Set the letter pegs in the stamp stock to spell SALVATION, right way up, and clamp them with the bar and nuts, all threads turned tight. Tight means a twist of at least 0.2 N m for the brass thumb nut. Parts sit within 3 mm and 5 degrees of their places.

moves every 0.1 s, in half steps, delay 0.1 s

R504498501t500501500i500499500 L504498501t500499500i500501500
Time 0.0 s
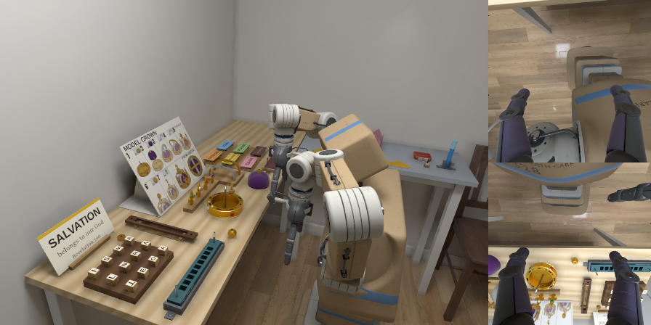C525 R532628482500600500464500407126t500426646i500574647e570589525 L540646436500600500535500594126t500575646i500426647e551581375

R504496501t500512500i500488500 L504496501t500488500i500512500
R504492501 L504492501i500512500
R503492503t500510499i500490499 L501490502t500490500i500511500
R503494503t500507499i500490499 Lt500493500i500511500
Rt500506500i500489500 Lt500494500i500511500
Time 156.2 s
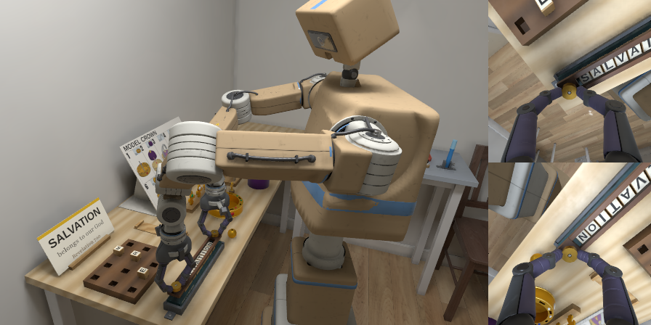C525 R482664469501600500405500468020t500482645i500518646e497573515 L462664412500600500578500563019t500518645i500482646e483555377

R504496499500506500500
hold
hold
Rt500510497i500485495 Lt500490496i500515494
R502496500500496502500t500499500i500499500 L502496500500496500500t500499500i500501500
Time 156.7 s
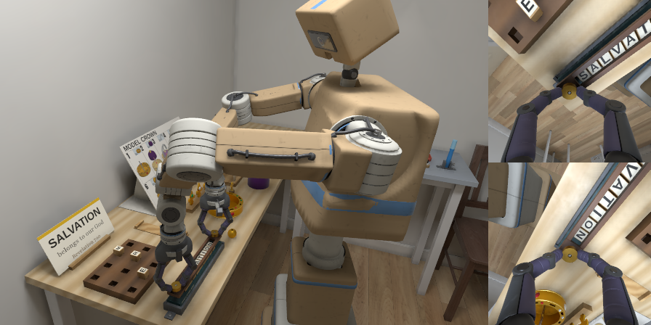C525 R482664469500600500403500478020t500482645i500518646e497574515 L462664412500600500584500554019t500518645i500482646e483555378

R502494500500484500500t500498500i500502500 L502494500500484500500t500502500i500498500
R504494501500466500500t500497500i500503500 L504494501500466500500t500504500i500496500
R504494501500432500500e497478495 L504494501500432500500
R503494503500402500500 L504494501500400500500
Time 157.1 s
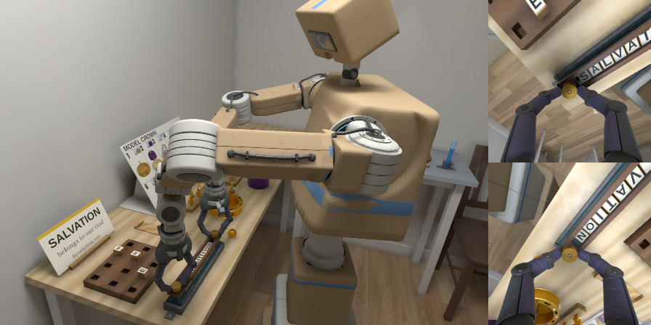C525 R482663468500600500406500466025t500479645i500520646e497573514 L462663412500600500577500564024t500521646i500480646e483555377

R503494503500388500500t500499500i500502500 L502496500500384500500
R501496502500386500500t500498500i500502500 L502496500500382500500t500501500
R501498502500386500500i500502500e499468487 L502496499500382500500t500502500i500499500
R504498501500384500500t500498500 L502498500500382500500i500498500
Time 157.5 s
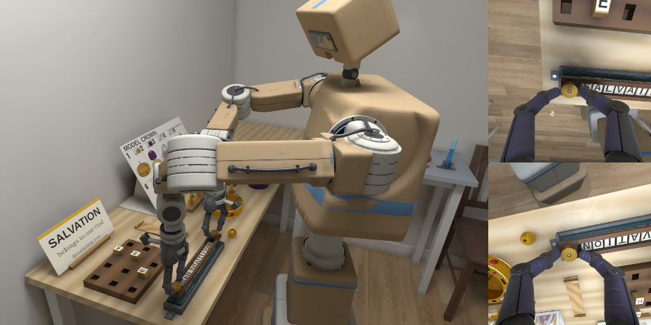C525 R482663469500600500455500411029t500477645i500523646e496567513 L462663412500600500510500599028t500523645i500478646e483560374

R504496501500386500500i500501500 L502498500498384500500
R503496503500388500500 L504498501498384500500i500499501
R501496502500388500500 L504496501500384502500
R501498502500386500500e504484491 L504496501500384500500
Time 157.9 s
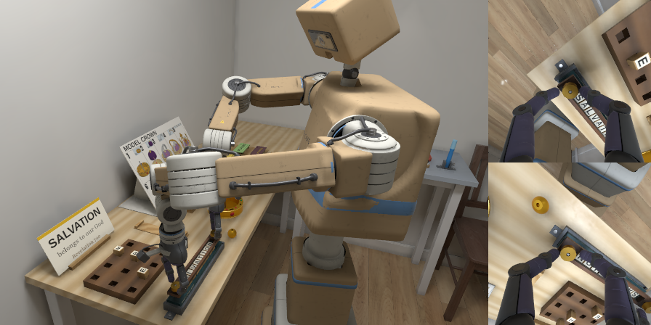C525 R482663469500600500537500407032t500475646i500524646e496561511 L462663411500600500431500572032t500524645i500476646e484565371

R501498502500384500500e501496496 L504496501500382500500
R501498502500386500500e502502500 L503498503500382500500
R501498502500384500500e500500498 L503498503500382500500t500501501e501510502
R503498503500384500500t500504500i500495500e500502500 L504498501500382500500t500496501i500506500e499502506
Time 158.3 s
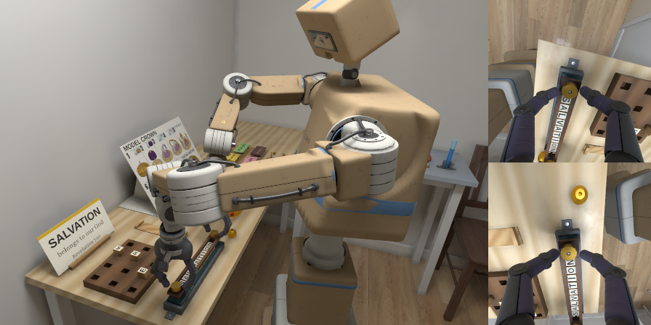C525 R482663469500600500593500464032t500475646i500524646e496559509 L462663411500600500400500495032t500524645i500476647e485570369

R504498501500384500500e500504500 L503498503500380500500e498500508
R504502501500390500500 L503502503500386500500t500494500i500506500e498506510
R501502502500416502500t500504500i500496500e500502498 L503500503500416500500t500497499i500504499
R501500502500450502500e501510506 L504498501500450500500t500489496i500516494
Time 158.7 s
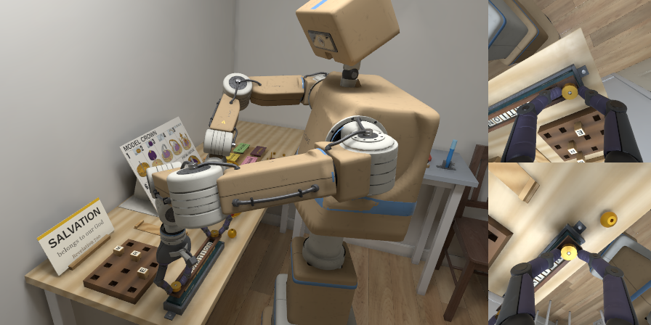C525 R482663469501600500589499546025t500479646i500520646e496559509 L462663412500600500438500421024t500521647i500480647e485571370

R503498503500488500500t500499500i500499500 L504498501500488500500t500482492i500527487
R503498503500520500500t500507498i500488496 L502498500500524500500t500478490i500531484
R504498501500556500500t500515494i500476490 L502496500500564500500
R502498500500584500500t500521491i500470485 L502496500500594500500
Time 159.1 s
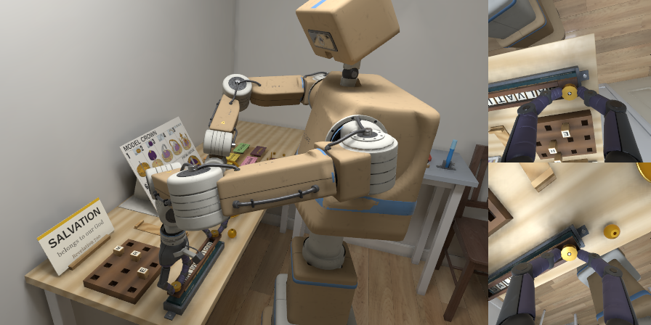C525 R482664469500600500581500558022t500479646i500518646e496560510 L462664412500600500449500414020t500519645i500482646e485571369

R501496502500596500500 L504496501500608500500t500482492i500528487
R503496503500600500500t500521491i500470485 L504496501500614502500t500484493i500525489
R503496503500598502500i500471485 L504496501500612502500t500481492i500528487
R504496501500600502500e502518509 L501496502500612500500t500479491i500530485
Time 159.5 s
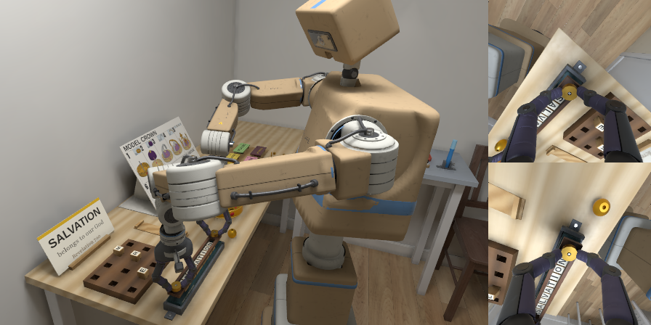C525 R482664469500600500600500496019t500481645i500516646e496565512 L462664412500600500404500471020t500519645i500482646e484568370

R504496501500600500500 L501496502498612500500
R504496501500600500500 L502496500500614500500
R504496501498600500500 L502496500500612500500t500480491
R504498501498600500500e501508504 L502496500500612500500
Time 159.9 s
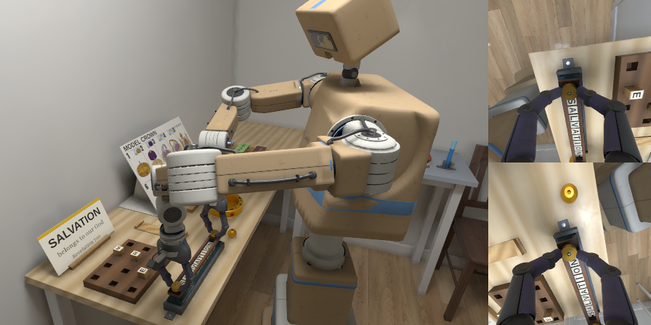C525 R482664469500600500566500425019t500481645i500516646e497571514 L462664412501600500419500558019t500518645i500482646e483562373

R504498501500602500500 L502496500500614502500
R506496501500602500500e500504498 L504496501500616500500
R506496501500600500500e500496498 L504496501500614500500e500490510
R504498501500600500500e499492494 L502496500500614500500
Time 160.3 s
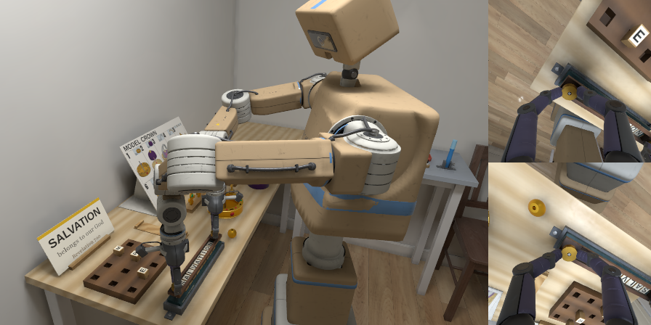C525 R482664469500600500508500400019t500481645i500517646e497572514 L462664412500600500477500597019t500518645i500482646e483559375

R504498499500600500500e499494494 L502498500500612500500e499506504
R504498499498596500500 L502498500500608500500
R504498499498572500500e501502504 L502496500500580500500
R504498499500544500500 L502496500500548500500
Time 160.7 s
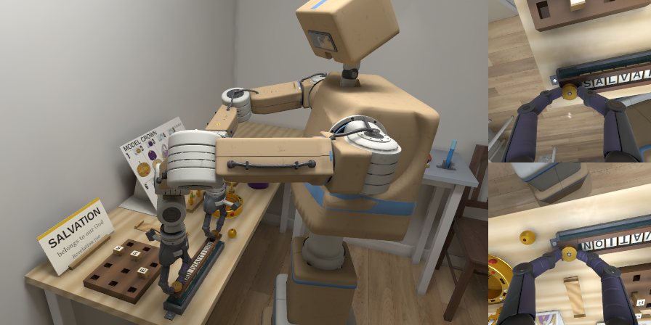C525 R482664469500600500440500420019t500481645i500517646e497571514 L462664412500600500555500583019t500518645i500483646e483558376

R504498499500520500500 L502496500500524500500t500485494i500523490
Lt500491497i500514495
hold
hold
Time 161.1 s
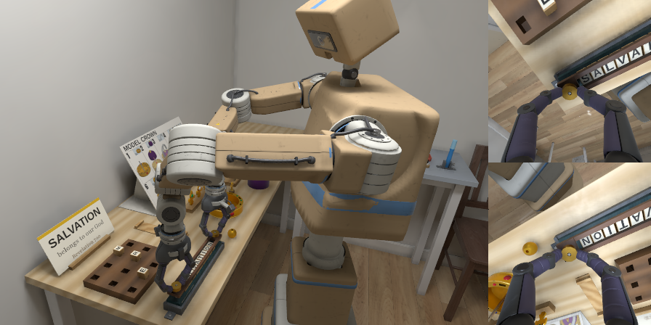C525 R482664469500600500425500434019t500481645i500517646e497571514 L462664412500600500573500568020t500519646i500483646e483556377

Rt500511496i500484494 Lt500495499i500507498
R504496499500494500500t500501500i500499500 L504498501502496500500t500499500i500501500
R504496499500482500500t500498500i500502500 L504496501500482500500t500502500i500498500
R504494499500464500500t500496500i500504500e499484496 L504494499500464500500t500504500i500496500
R504494499500434500500t500495500i500506500 L504494501500436500500t500504499i500496499
